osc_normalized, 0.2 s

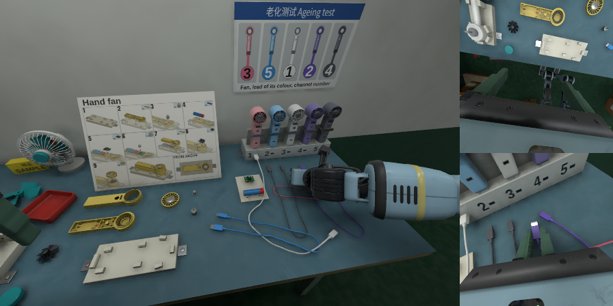R 630 -302 16, 76 -16 -62, -20 -98 0, 15. L 356 300 236, 0 0 -100, 0 -100 0, 110. Base. Camera 222 -9 451, 79 -8 -61, -10 -99 0

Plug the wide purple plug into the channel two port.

[-0.002, 0.000, 0.035, 0.000, 0.000, 0.000, 0.86, 0.000, 0.000, 0.000, 0.000, 0.000, 0.000, -1.00, 0.000, 0.000, 0.000]
